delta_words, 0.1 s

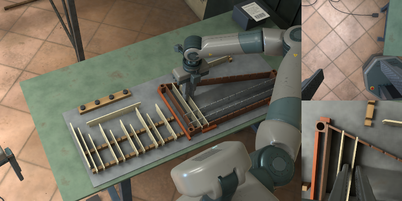R 146 1223 980, 0 100 0, 90 0 44, 16. L -428 1019 484, 0 100 0, 79 0 62, 128. Base. Camera 1257, 0 79 62, 100 0 0

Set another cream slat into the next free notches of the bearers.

R up 2 tipaway 0 L right 0 B500500500
